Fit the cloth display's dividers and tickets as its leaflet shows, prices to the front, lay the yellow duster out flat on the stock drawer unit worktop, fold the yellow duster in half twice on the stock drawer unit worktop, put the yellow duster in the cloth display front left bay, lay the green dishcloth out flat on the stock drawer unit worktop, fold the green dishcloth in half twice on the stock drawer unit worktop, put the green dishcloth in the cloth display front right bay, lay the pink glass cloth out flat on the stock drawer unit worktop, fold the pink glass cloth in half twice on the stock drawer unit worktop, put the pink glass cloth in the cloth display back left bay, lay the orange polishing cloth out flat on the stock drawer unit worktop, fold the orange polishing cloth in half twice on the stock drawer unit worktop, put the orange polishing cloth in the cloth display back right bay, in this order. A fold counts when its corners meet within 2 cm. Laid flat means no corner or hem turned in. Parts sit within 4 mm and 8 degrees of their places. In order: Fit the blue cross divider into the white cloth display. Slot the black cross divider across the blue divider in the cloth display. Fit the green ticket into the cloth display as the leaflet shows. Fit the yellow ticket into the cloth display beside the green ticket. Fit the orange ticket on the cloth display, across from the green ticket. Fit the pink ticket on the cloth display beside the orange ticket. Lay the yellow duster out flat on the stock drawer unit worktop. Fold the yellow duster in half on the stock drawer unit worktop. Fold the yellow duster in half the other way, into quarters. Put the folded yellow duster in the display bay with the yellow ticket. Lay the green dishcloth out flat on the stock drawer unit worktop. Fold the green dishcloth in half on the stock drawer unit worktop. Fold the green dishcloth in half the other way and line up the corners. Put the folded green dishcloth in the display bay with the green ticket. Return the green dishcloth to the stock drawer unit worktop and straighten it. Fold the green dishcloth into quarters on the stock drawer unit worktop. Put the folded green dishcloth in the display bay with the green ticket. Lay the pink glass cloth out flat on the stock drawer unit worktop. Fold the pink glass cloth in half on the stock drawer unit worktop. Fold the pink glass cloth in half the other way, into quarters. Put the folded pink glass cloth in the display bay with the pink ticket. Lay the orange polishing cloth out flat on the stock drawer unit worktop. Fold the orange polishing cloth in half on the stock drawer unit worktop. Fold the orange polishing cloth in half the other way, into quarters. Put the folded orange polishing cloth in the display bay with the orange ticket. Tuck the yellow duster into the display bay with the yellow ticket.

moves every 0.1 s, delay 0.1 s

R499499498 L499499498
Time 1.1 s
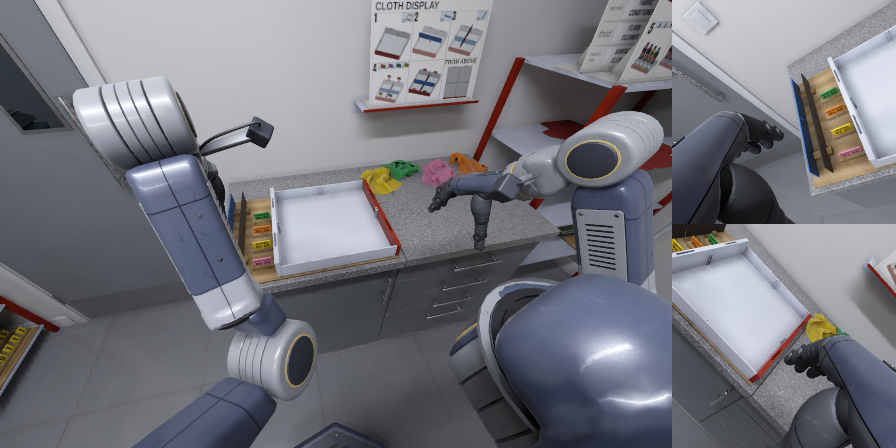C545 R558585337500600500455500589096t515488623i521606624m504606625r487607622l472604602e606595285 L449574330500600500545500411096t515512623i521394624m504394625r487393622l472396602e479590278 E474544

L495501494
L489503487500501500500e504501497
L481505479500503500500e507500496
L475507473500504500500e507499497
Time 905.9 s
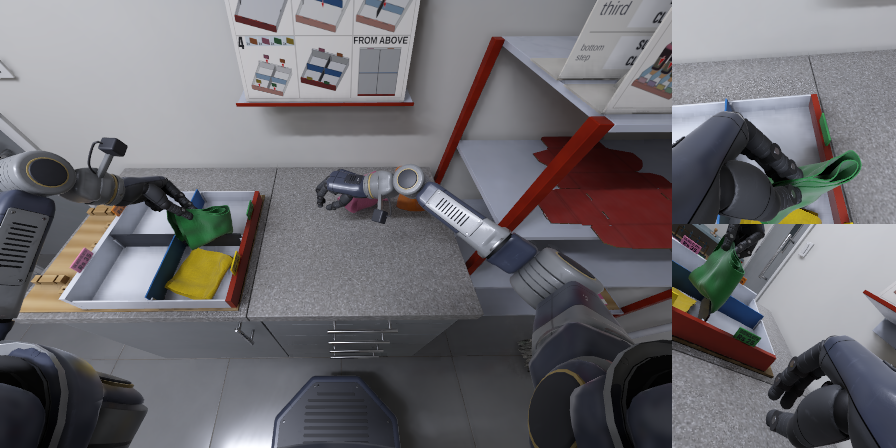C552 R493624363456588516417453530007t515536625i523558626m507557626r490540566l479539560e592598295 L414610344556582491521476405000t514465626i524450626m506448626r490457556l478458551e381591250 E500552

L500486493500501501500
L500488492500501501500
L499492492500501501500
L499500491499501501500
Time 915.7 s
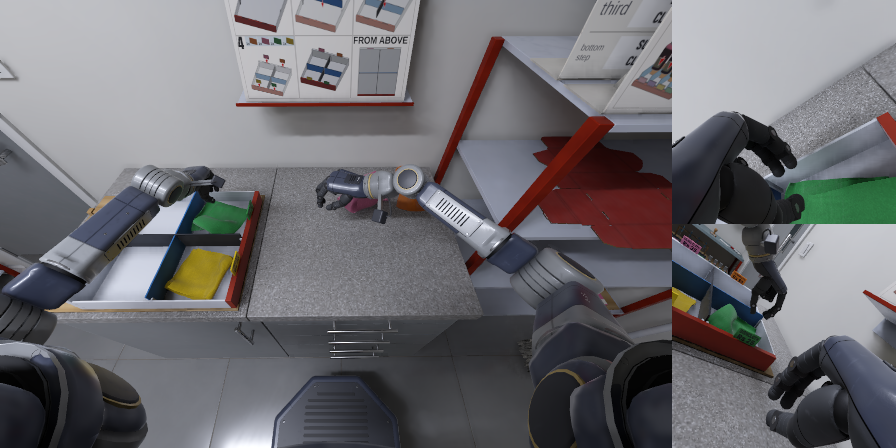C552 R493624363456588516417453530007t515536625i523558626m507557626r490540566l479539560e592598295 L407632380495598519514520403028t515474624i524432625m506432626r490460566l479461559e385588270 E500552

L497503497493506501500t500503500i500497500m500498500
L497503497493505501500t500511500i500489500m500489500
L498503497493505501500t500503500i500498500m500498500
L498502497495504501500t500510500i500491500m500491499
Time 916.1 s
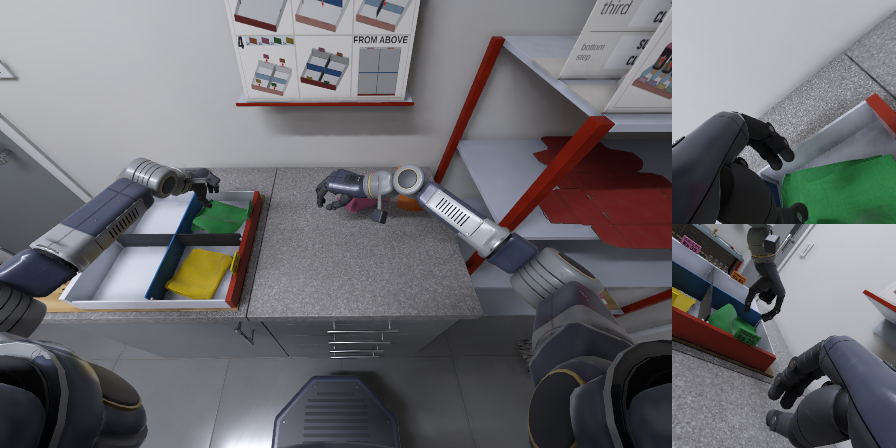C552 R493624363456588516417453530007t515536625i523558626m507557626r490540566l479539560e592598295 L406635378495600508504508400048t515484624i524422626m506421626r490460566l479461559e384582273 E500552

L499501498497503501500t500515500i500485500m500486499
Lt500517500i500483500m500483500
L500499499499500500500
Lm500495500
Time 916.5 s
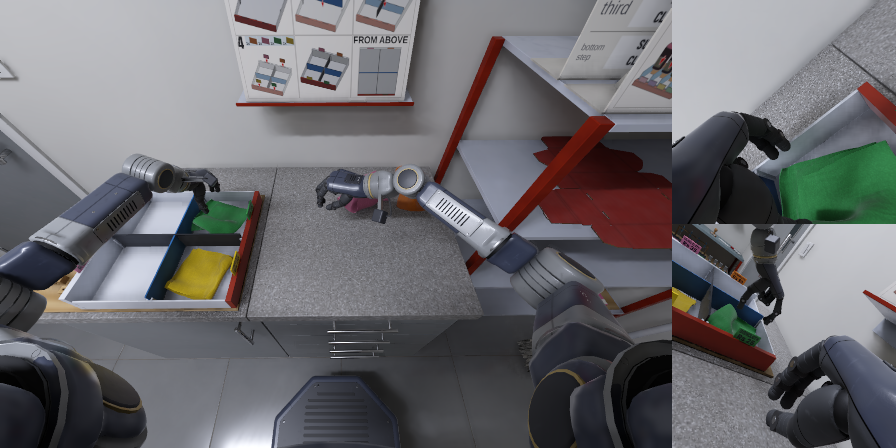C552 R493624363456588516417453530007t515536625i523558626m507557626r490540566l479539560e592598295 L405635378494600504501504400079t515500624i524406626m506406625r490460566l479461559e384581274 E500552

L501499499
Lt500499500i500499500
L502501498500499499500t500493501i500502500m500503500
L502503496500497499500t500496500
L501505494500494499500t500497500i500504500m500505500
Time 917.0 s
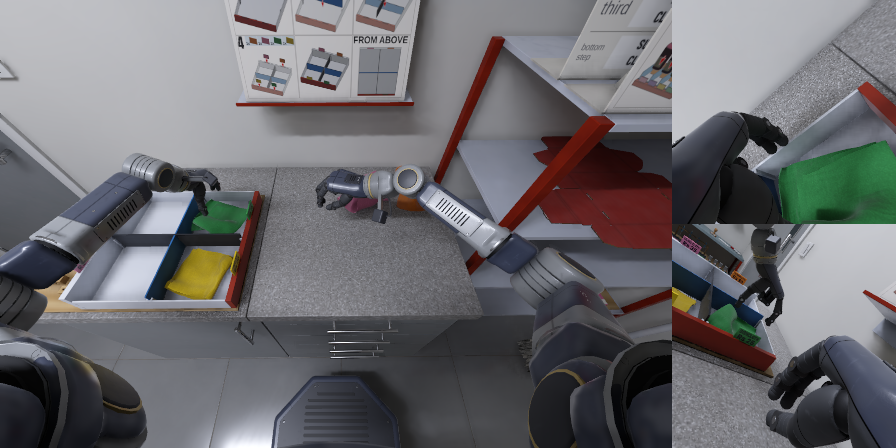C552 R493624363456588516417453530007t515536625i523558626m507557626r490540566l479539560e592598295 L405636377496600503502503400080t515499625i524405626m506405625r490460566l479461559e385582274 E500552

L501506494500493498500t500497500i500504500m500505500
L502507494500492498500t500496500i500504500m500505500
L502506494500492498500t500496500i500504500m500505500e501502499
L502506494500494498500t500496500i500504500m500504500
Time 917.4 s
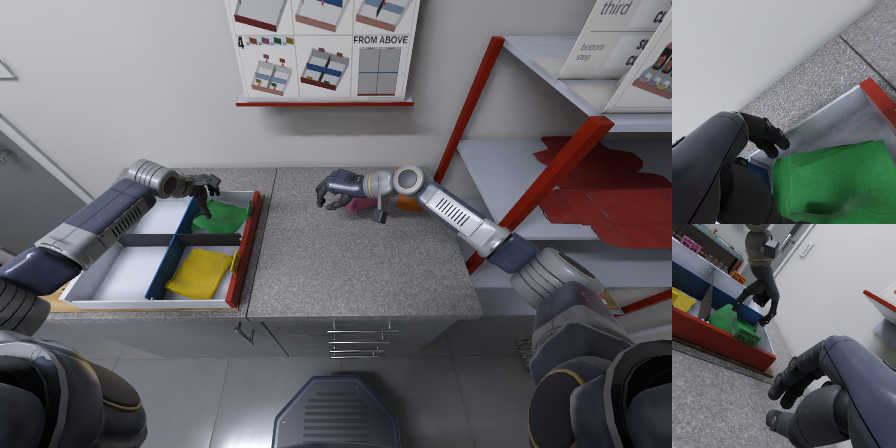C552 R493624363456588516417453530007t515536625i523558626m507557626r490540566l479539560e592598295 L406639375498600503513503401070t515495625i524410626m506411625r490460566l479461559e385584273 E500552

L503507495500497499500t500496500i500504500m500504500
L503508495i500504500
L502508496500499500500t500497500i500501500m500502500
L502508497i500502500m500502500
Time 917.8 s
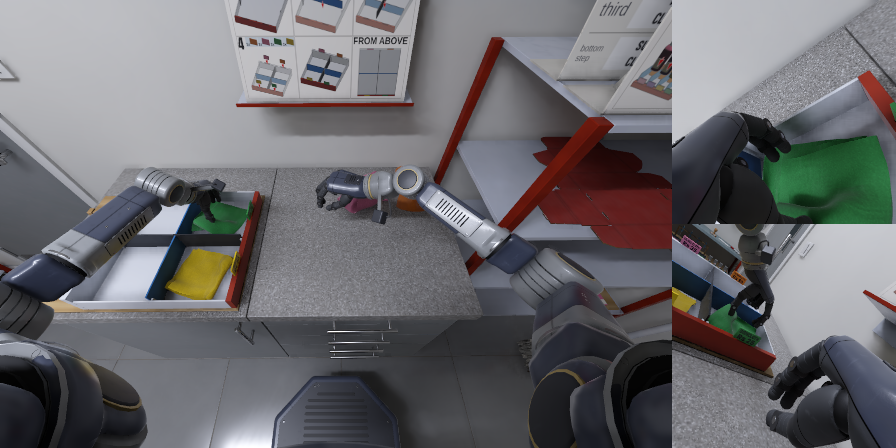C552 R493624363456588516417453530007t515536625i523558626m507557626r490540566l479539560e592598295 L406643374499600502518503402061t515491625i524414626m506415625r490460566l479461559e385586272 E500552

L503509497t500495500i500502500m500503500
L502508498t501488499i500506500m500507499r500500497l500499498
L500508499t500498500i500501500m500502500r500500501l500500501
L501506499t500504500m500498500r500500501l500500501
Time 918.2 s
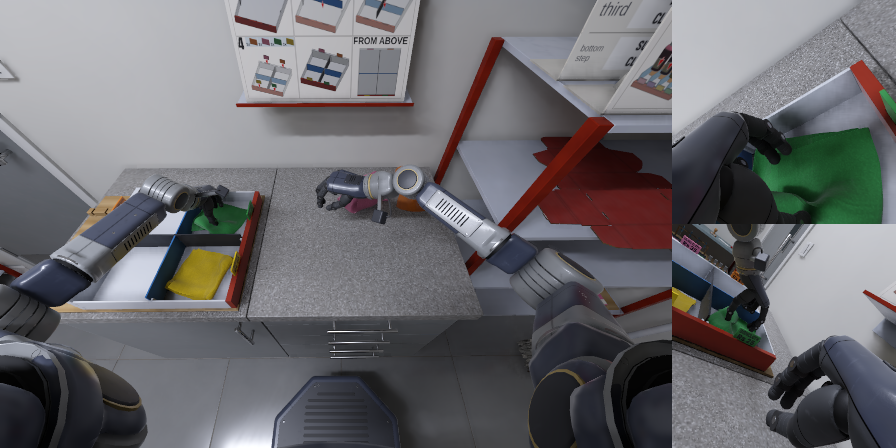C552 R493624363456588516417453530007t515536625i523558626m507557626r490540566l479539560e592598295 L407646373499600502518502402053t515486624i524417626m506419625r490460565l479461559e386588271 E500552

L501504499
hold
hold
hold
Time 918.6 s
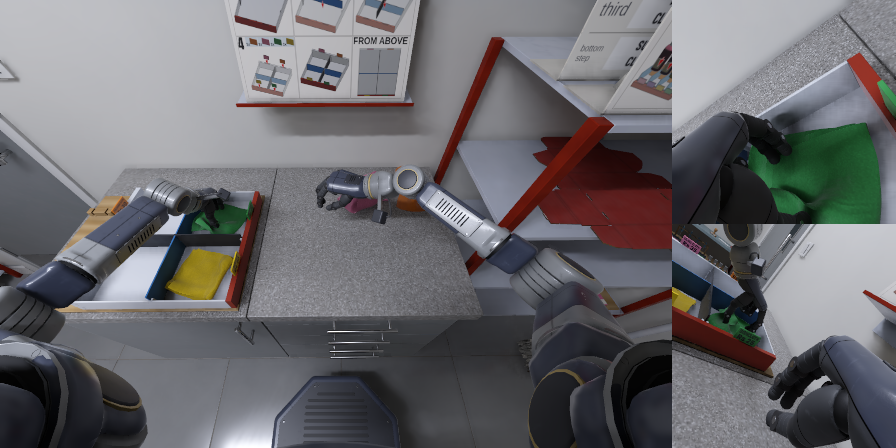C552 R493624363456588516417453530007t515536625i523558626m507557626r490540566l479539560e592598295 L407649373499600502518502402057t515489624i524417626m506417625r490460566l479461560e386589271 E500552

hold
L501500499
L501503499
L501505498
L500504498
hold
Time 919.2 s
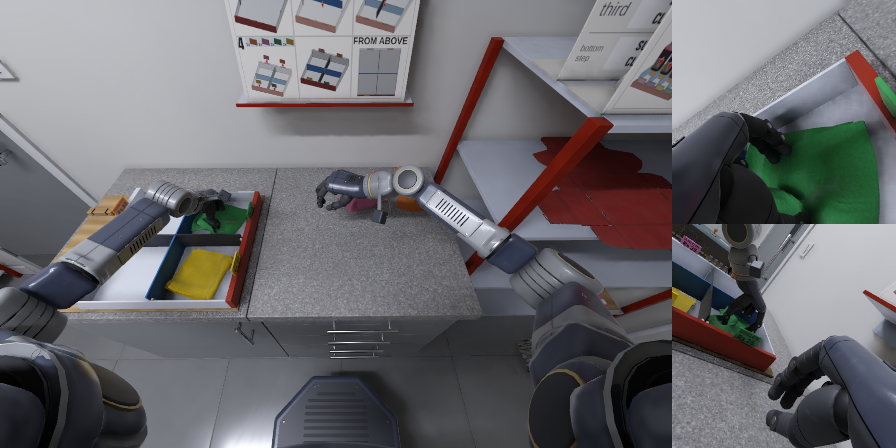C552 R493624363456588516417453530007t515536625i523558626m507557626r490540566l479539560e592598295 L407650373499600502518502402057t515489624i524417626m506417625r490460566l479461560e387590271 E500552

hold
L501501499t499501500
hold
L500501499
hold
Lt499501500
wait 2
Lt499504500i500498499m500498500
L500501500499501500500m500497500
L500501501t499507500i500495500m500495500
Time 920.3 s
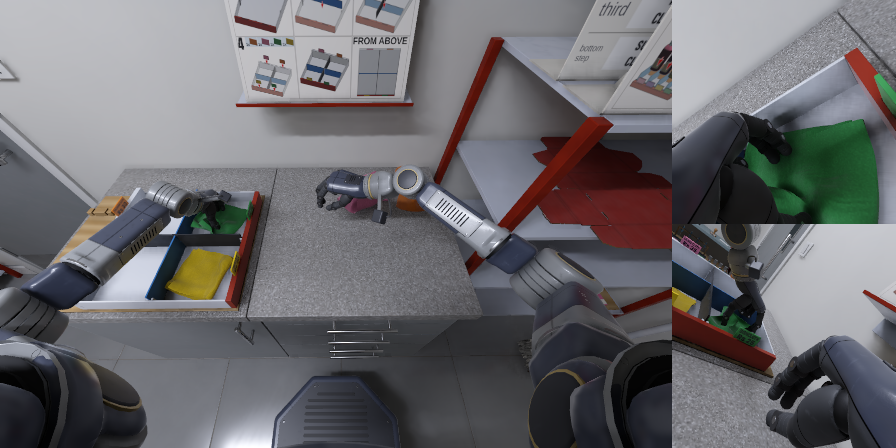C552 R493624363456588516417453530007t515536625i523558626m507557626r490540566l479539560e592598295 L407651373499600502518502402059t515490624i524416625m506416625r490460566l479461560e387590272 E500552

L500501502m500495500
L500501502t499508499i500494500m500493500
L500501501i500495500m500494501
L500501501t500507499i500493499m500492500
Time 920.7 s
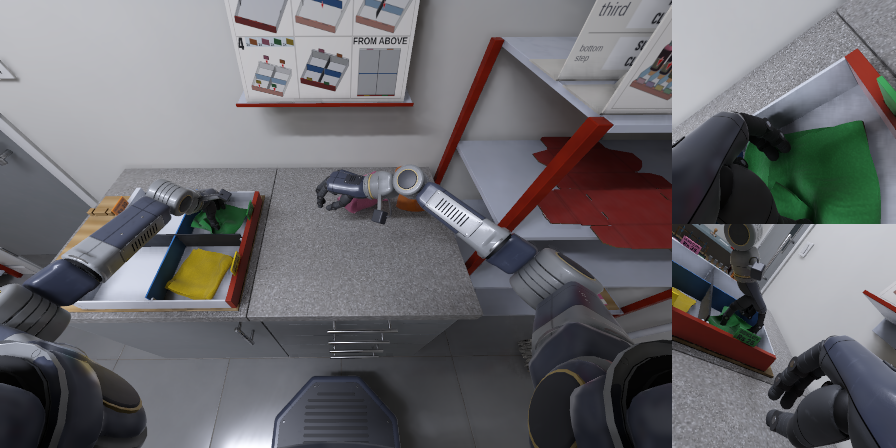C552 R493624363456588516417453530007t515536625i523558626m507557626r490540566l479539560e592598295 L407651374499600501517502402070t514497624i524412625m506411625r490460566l479461560e387590273 E500552

L500501502t500505500i500494500
L500501502t500505500i500494500m500492500
L500501501t500503500i500496500
L500501501t501501501
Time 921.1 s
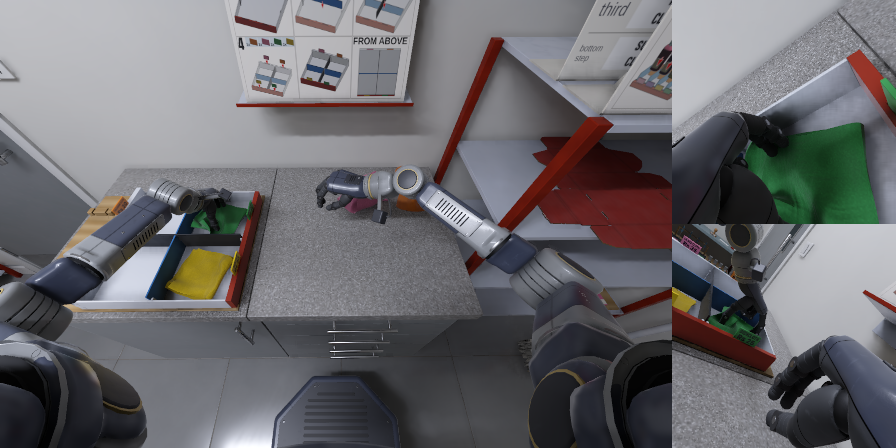C552 R493624363456588516417453530007t515536625i523558626m507557626r490540566l479539560e592598295 L407651375499600502517502402083t514503624i524404625m506406625r490460566l479461560e387590273 E500552

Lt501498500i500499500m500498500
Lt501489501i500505501m500504500r500500499l500500499
Lt501481501i499510501m500508500r500500497l501500497
Lt501477500i499512501m500511500
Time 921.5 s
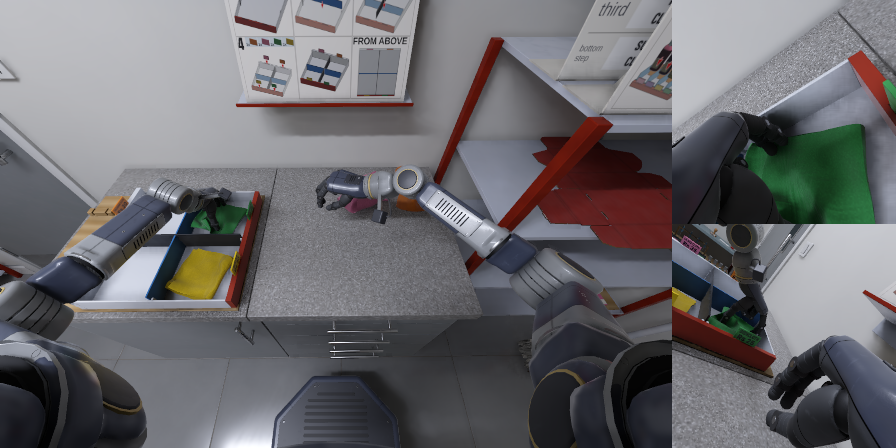C552 R493624363456588516417453530007t515536625i523558626m507557626r490540566l479539560e592598295 L406651376499600502517502402078t515499624i524405625m506407625r490460566l479461559e388590274 E500552

Lt501485500r500500497l501499497
Lt500492499r500500497l500500497
Li500506499m500504500r500500497
Lt500499499r500500497l500500498
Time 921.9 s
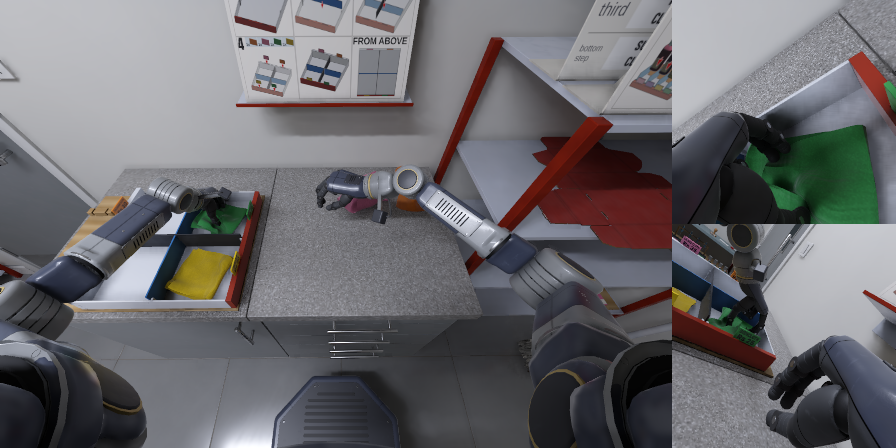C552 R493624363456588516417453530007t515536625i523558626m507557626r490540566l479539560e592598295 L406651376499600502517502402054t515484625i523413626m506416625r490460561l479461555e388590274 E500552

Lm500503500r500499498
Lt500499500i501504500m500503500l500499499
Lt500499500r500499500l500499501
L501499498t500501500i500501500m500500501r500500501l500500501
L501496498t500502500i500501500m500499500r500500502l500500502
L500492499t500511500i500493500m500491500r500502503
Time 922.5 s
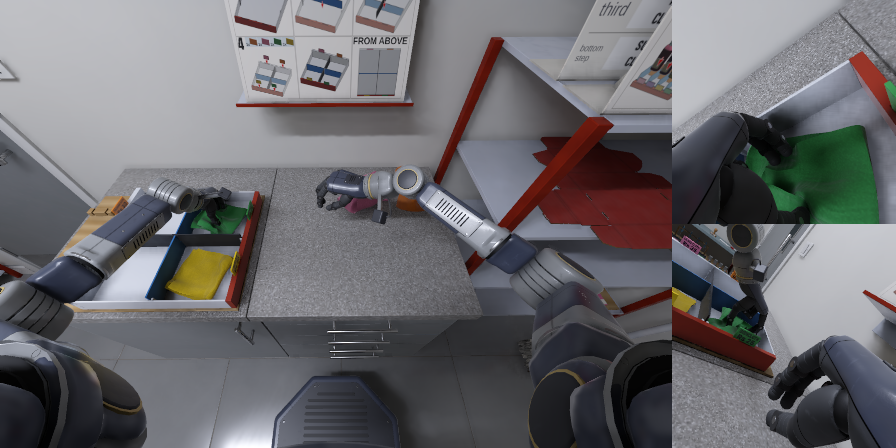C552 R493624363456588516417453530007t515536625i523558626m507557626r490540566l479539560e592598295 L407650375499600501517502402051t515485624i524418625m506420625r490459560l479460554e387590273 E500552

L499488500501501500500t500504500i500500501m500498500r500502504l500500502
L499486500501503501500t500509500i500493500m500492500
L499485501500504501500t500501500i500499500m500499500r500500502l500500502
L499485502500504502500t500509500i500491499m500491500
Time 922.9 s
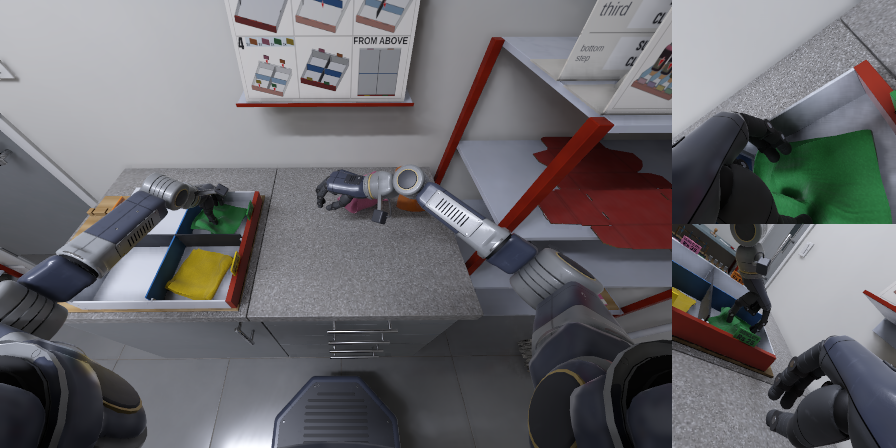C552 R493624363456588516417453530007t515536625i523558626m507557626r490540566l479539560e592598294 L406646375499600502515502401062t515492624i524415626m506415625r490461564l478460556e387588273 E500552

L498486502501505502500t500501500i500499500m500499500r500499502l500501503
L499487502501505502500t500508500i500493500m500493500
L498486502500504502500t500501500i500499500m500499500
L499488501500504501500t500506500i500495500m500494500
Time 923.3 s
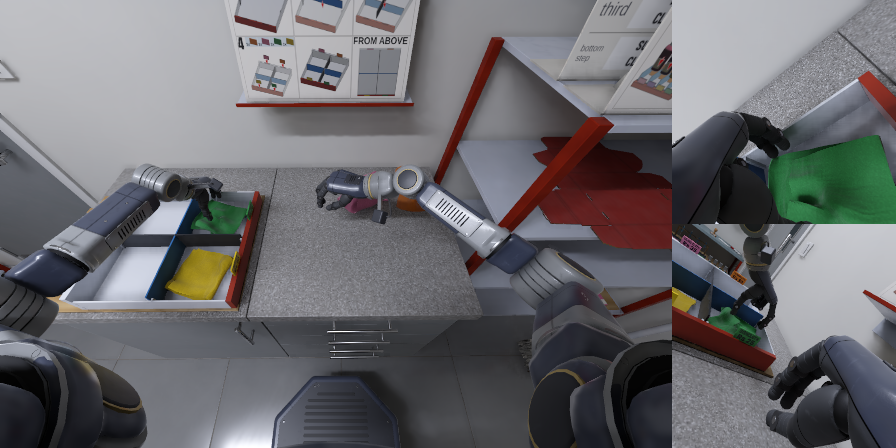C552 R493624363456588516417453530007t515536625i523558626m507557626r490540566l479539560e592598294 L405640377496600503508503400077t515499624i524407626m507407625r490460566l478461560e385584274 E500552

L499492500t500503500
L499495499500501500500i500497500m500497500
hold
hold
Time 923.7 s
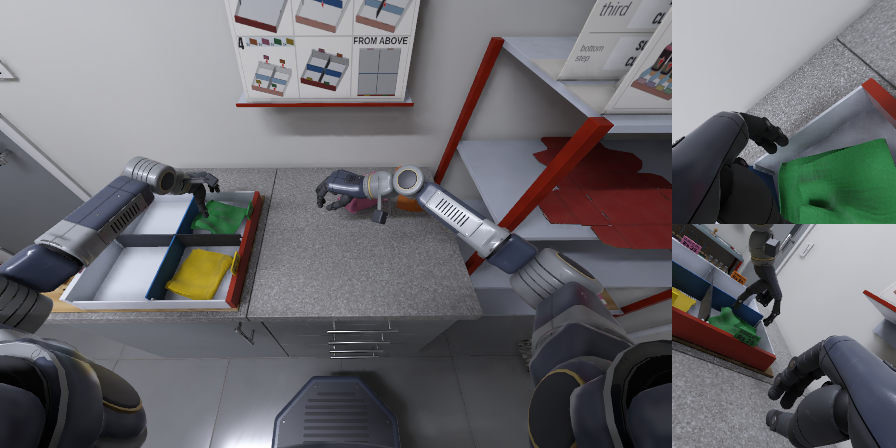C552 R493624363456588516417453530007t515536625i523558626m507557626r490540566l479539560e592598294 L404637377495600503504503400085t515503624i524404626m507403625r490460566l478461560e385583274 E500552

L501499499
Lt500498500i500501500m500502500e500496503
L504500500502502500500t500496501
L507501500503503500500t500499500m500501500
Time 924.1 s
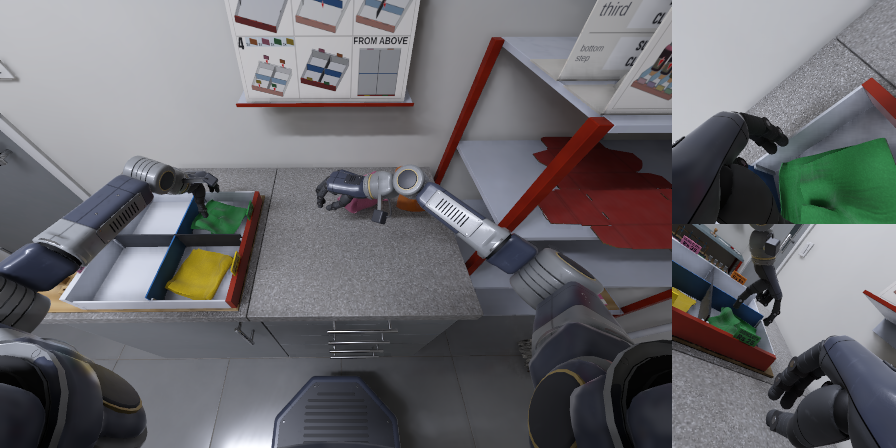C552 R493624363456588516417453530007t515536625i523558626m507557626r490540566l479539560e592598294 L405637378495600504503504400082t515501624i524404626m507405625r490460566l478461560e385582274 E500552

L511503500505505499500t500495500i500504500m500505500
L514503500507507498500t500495500i500506500m500507500
L516504501508508497500t500489500i500511500m500512500
L517504501508508497500t500498500i500501500m500501500
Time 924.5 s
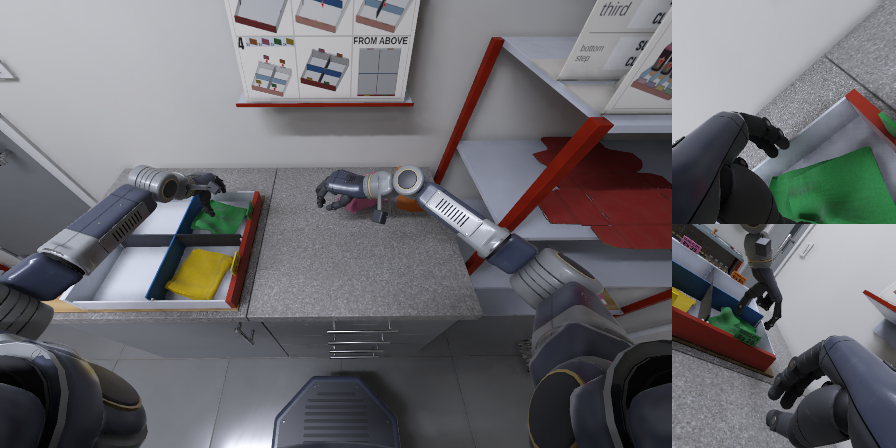C552 R493624363456588516417453530007t515536625i523558626m507557626r490540566l479539560e592598295 L410639379499599513494513401068t515495625i524411626m506412625r490460566l478461560e385587271 E500552

L517504501508508497500t500492500i500503500m500503500r500499499l501500499
L516505501507508498500t500498500i500504500m500505500r500499500l501500500
L515508501506508498500t500490500i500511500m500512500
L512511500504507499500t500490500i500511500m500512500
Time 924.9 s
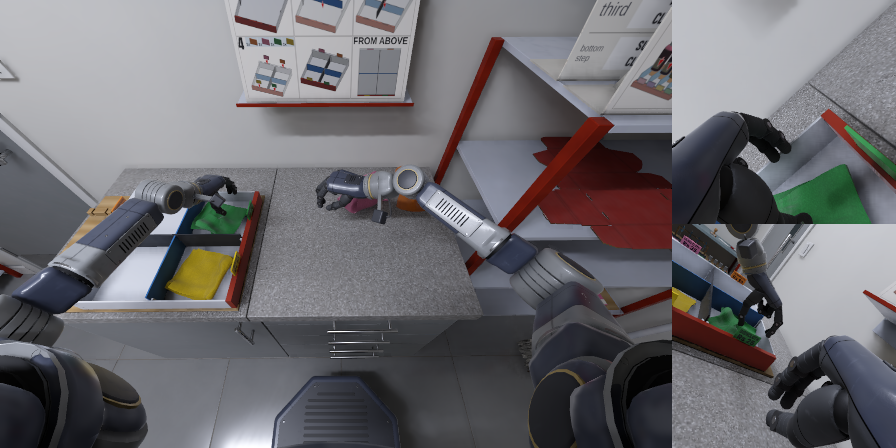C552 R493624363456588516417453530007t515536625i523558626m507557626r490540566l479539560e592598295 L417642380505597524482524405055t515489625i524417626m506419626r491459566l479461560e387592269 E500552

L510513499503506499500t500490500i500511500m500505500e503505501
L509513498502505499500t500497500i500506500m500505500e503504502
L506512498501503500500t500497500i500504500e503505502
L503509498t500497499i500502499m500503499
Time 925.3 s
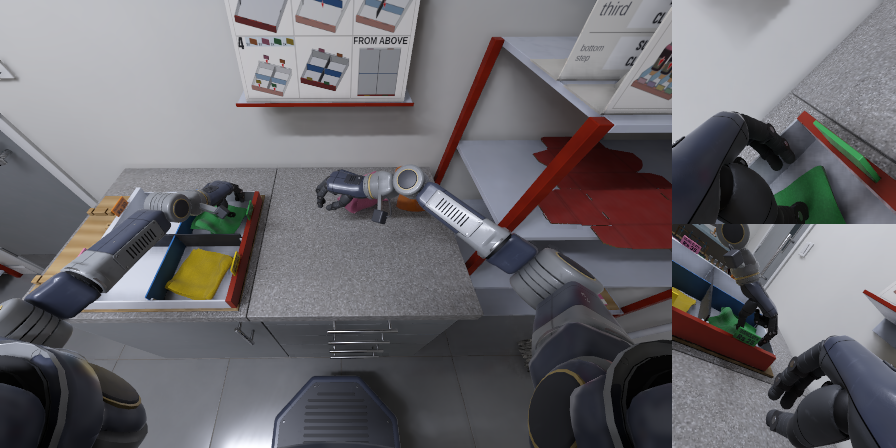C552 R493624363456588516417453530007t515536625i523558626m507557626r490540566l479539560e592598295 L421647380507596526476527407038t515480625i524428626m506428625r491459566l479461560e388594269 E500552

L501505499t500499500i500501500m500501500
Lt500499500
hold
Lt499499500
hold
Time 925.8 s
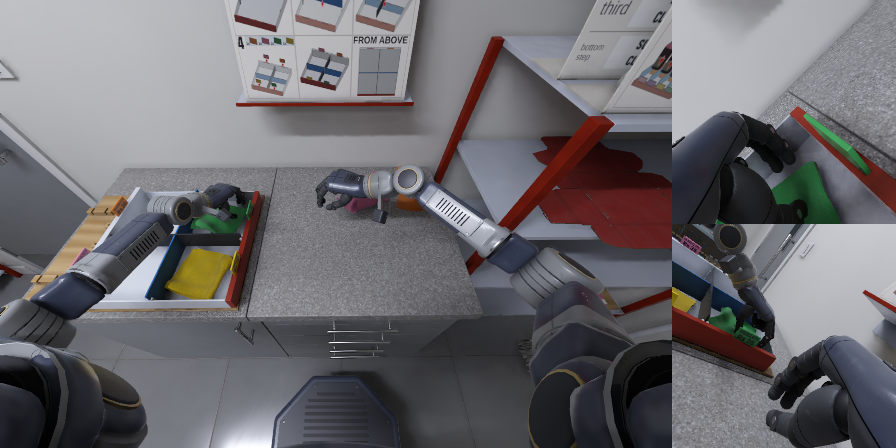C552 R493624363456588516417453530007t515536625i523558626m507557626r490540566l479539560e592598295 L421649380507596526476527407034t515478625i524429626m506428625r491459566l479461560e388595269 E500552

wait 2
L501500499
L501501499
hold
L501501499
L500501498
L500501496
L500501494
L500500493t500501500
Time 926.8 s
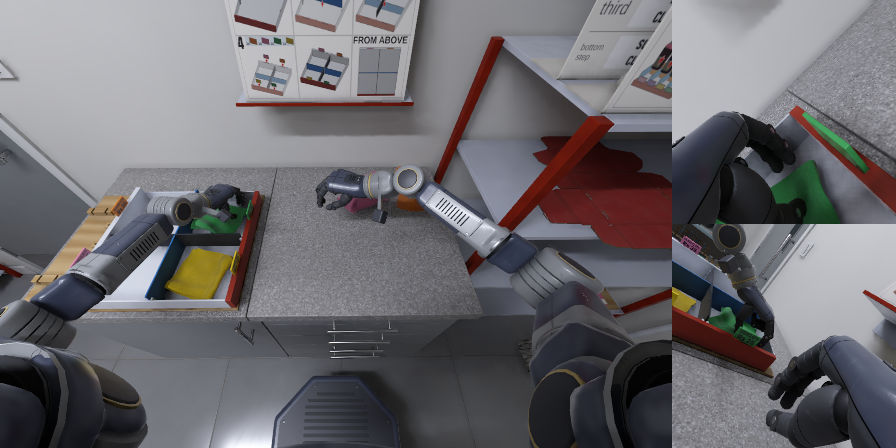C552 R493624363456588516417453530007t515536625i523558626m507557626r490540566l479539560e592598295 L420649379507596526476527407032t515476624i524429626m506428625r491459566l479461560e388595268 E500552

L500500493
L500500493t500503500
L500500493t500504500
hold
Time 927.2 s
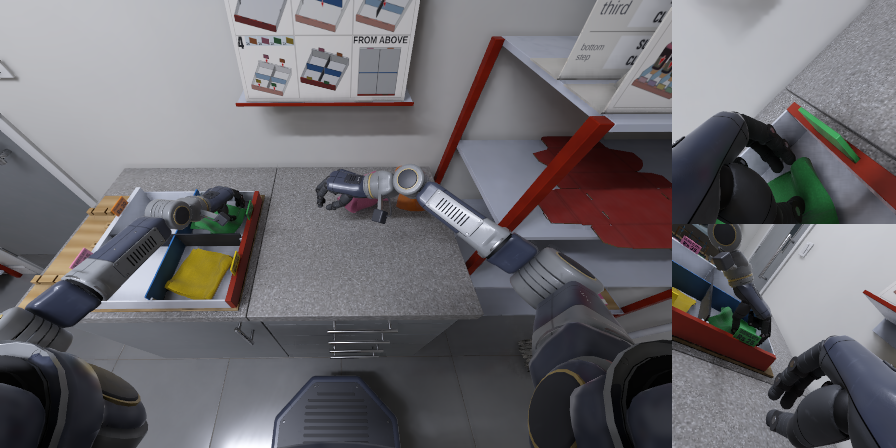C552 R493624363456588516417453530007t515536625i523558626m507557626r490540566l479539560e592598295 L420649377507596526476527407031t515475624i524429626m506428625r491459566l479461560e387596265 E500552

Lt500505501
hold
Lt501505501
Lt501506501i500499500
L501501500497500501500t501507501
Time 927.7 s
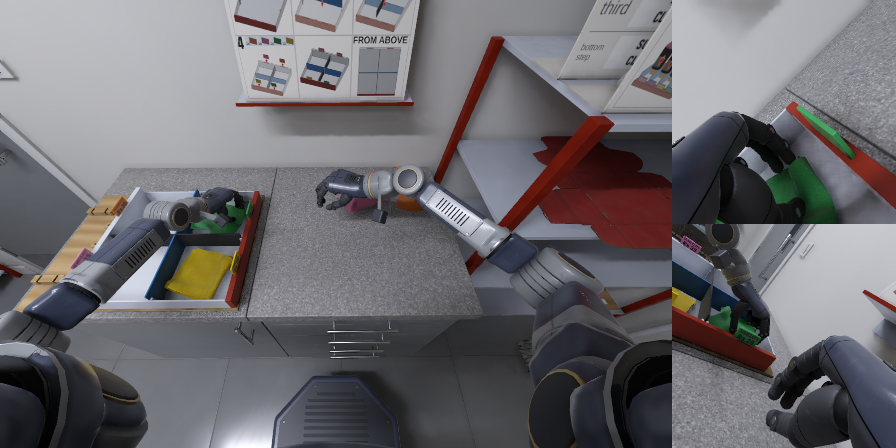C552 R493624363456588516417453530007t515536625i523558626m507557626r490540566l479539560e592598295 L420649377507596526476527407033t515476624i524429626m506428625r491459566l479461560e387596265 E500552

L501501501494500502500t501508501m500499500
L501501501493500502500
L502501501493500502500t500508501i500499500m500498500
L501501501492500502500
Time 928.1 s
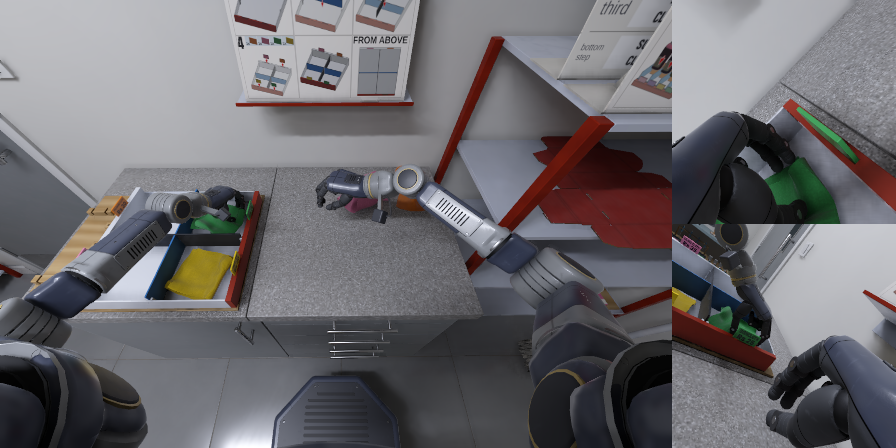C552 R493624363456588516417453530007t515536625i523558626m507557626r490540566l479539560e592598295 L420649377505598518475519405036t515479624i524428626m506428625r491459566l479461560e387593269 E500552

L501501501493500502500t500507501
Lt500506500
hold
hold
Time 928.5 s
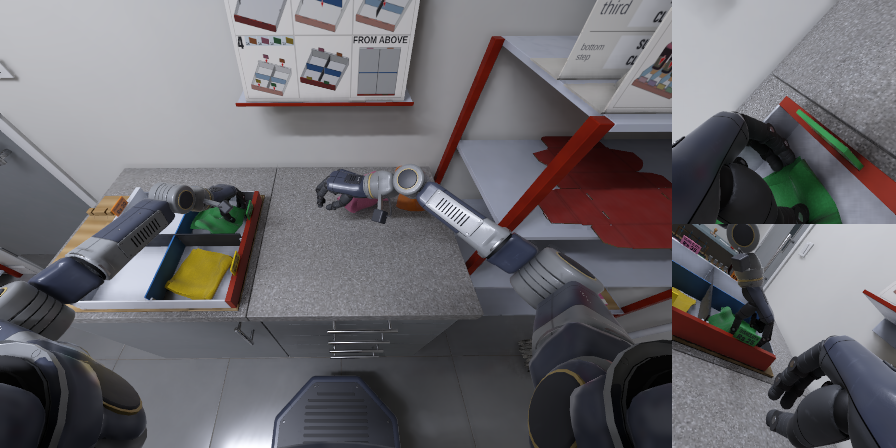C552 R493624363456588516417453530007t515536625i523558626m507557626r490540566l479539560e592598295 L420649377503599510475511404040t515482625i524427626m506426626r491459566l479461560e388590273 E500552

Lt500503500
Lt500502500
Lt500501500
L501497499500500500500t499500500
L501492499499499500500
L499487499498498501500t500499500
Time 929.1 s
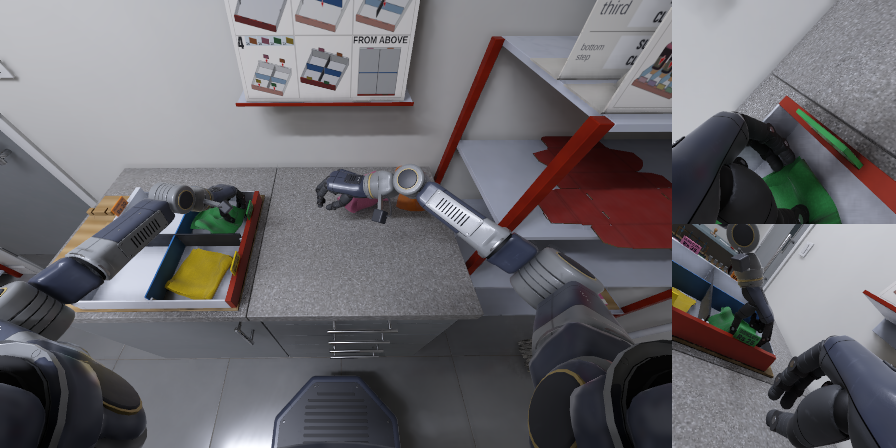C552 R493624363456588516417453530007t515536625i523558626m507557626r490540566l479539560e592598295 L420649377503600510475510404041t515483624i524427626m506426626r491459566l479461560e388589274 E500552

L497484497496497502500t500498500i500499500e497485506
L494484494495496502500e495484505
L490486491496495503500m500499500e495486502
L488489490495495504500
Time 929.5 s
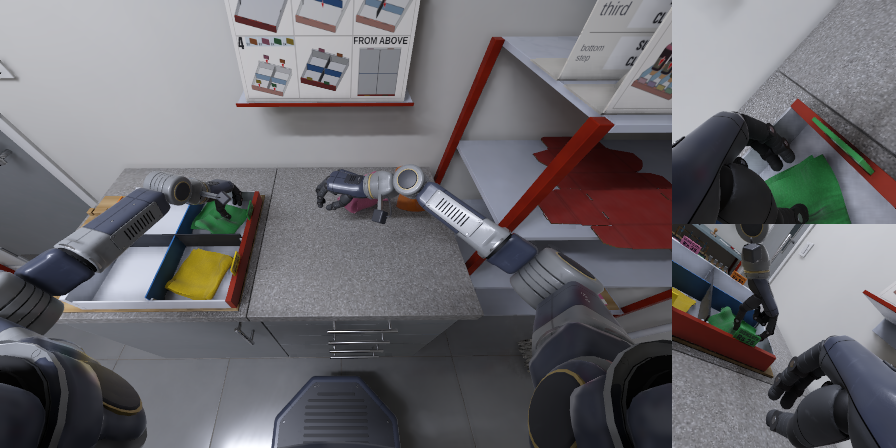C552 R493624363456588516417453530007t515536625i523558626m507557626r490540566l479539560e592598295 L418643376500600504480504402040t515481624i524426626m506426626r491459566l479461560e385583274 E500552

L487489490495495504500
L487491489496495503500
L486494487497496503500i500499500
L486496487497497503500m500499500
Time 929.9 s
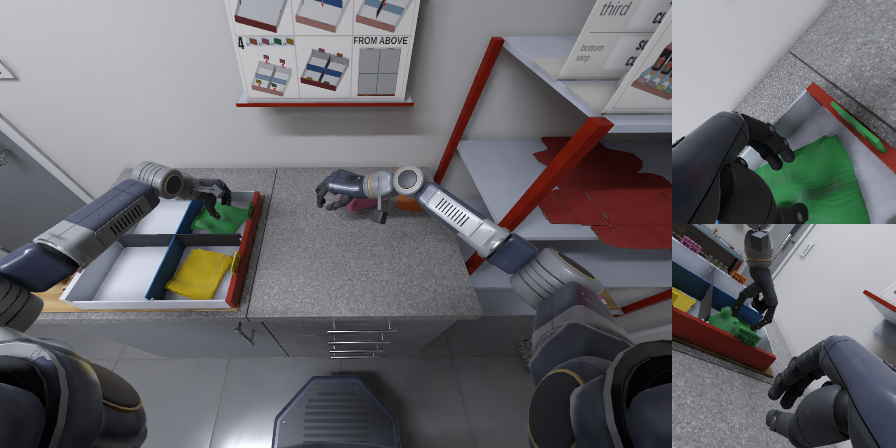C552 R493624363456588516417453530007t515536625i523558626m507557626r490540566l479539560e592598294 L412639371494600497487497401040t515481624i524426626m507425626r491459566l479461560e383580272 E500552

L486497487497497502500
L488498489497498502500
L491498492
L495498495499499501500
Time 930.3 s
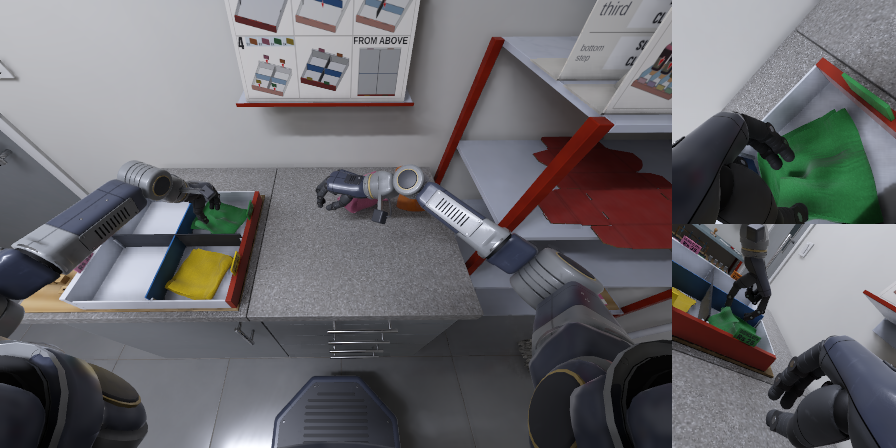C552 R493624363456588516417453530007t515536625i523558626m507557626r490540566l479539560e592598295 L406638366491599493491492401041t515481624i524425626m507425626r491459566l479461560e381578269 E500552

hold
L501499498
hold
Li500501500m500501500
L500501498500502500500
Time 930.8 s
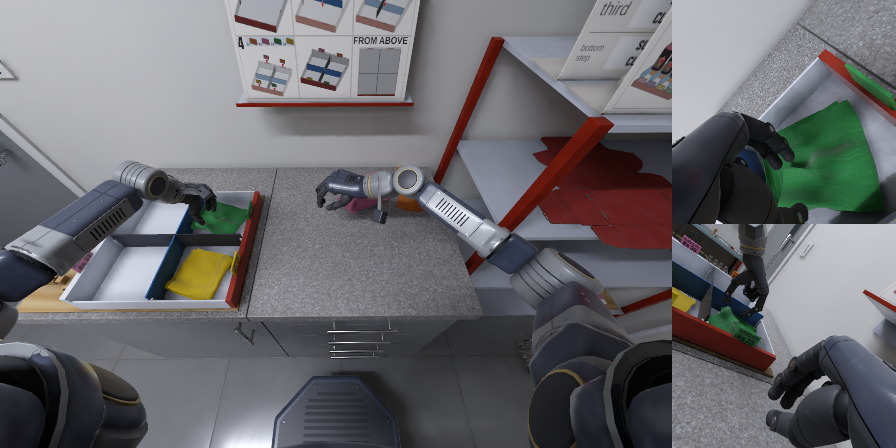C552 R493624363456588516417453530007t515536625i523558626m507557626r490540566l479539560e592598295 L405638365491599492492491401041t515481624i524425626m507425626r491459566l479461560e381578269 E500552

L500503497501504500500t500499500i500502500e499500498
L499506495502506500500t500497500i500502500m500502500
L498508494502509500500t501490499i499505499m500505499r500500498l500500498
L499510493502509499500t500498500i500502500m500501500r499500500l499500500
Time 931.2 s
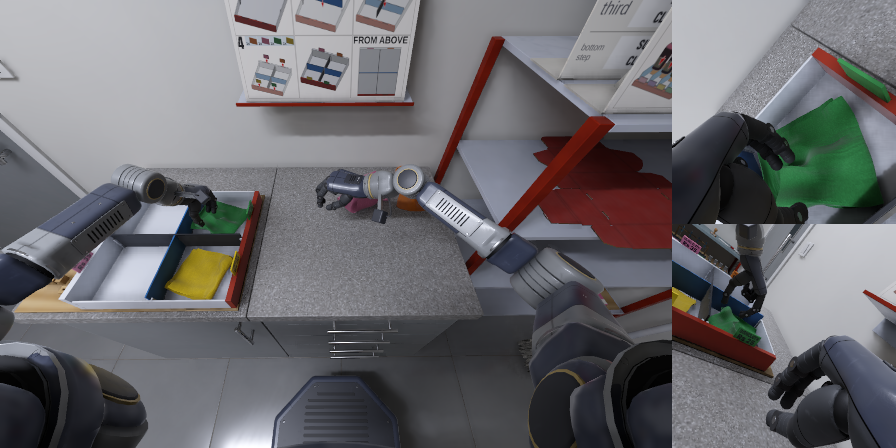C552 R493624363456588516417453530007t515536625i523558626m507557626r490540566l479539560e592598295 L404640364490599494485493401037t515479624i524427626m507426626r491459566l479461560e380579266 E500552

L499511494502506499500t500493499i500505499m500504499r500500499l500500499
L499512495501503500500t500501500i500499500m499500500r500500501l500500501
L500512497t500496499i500502499m500503499r500501500l501500500
L500510498t500503501i500499501m500500501r500500501l500500501
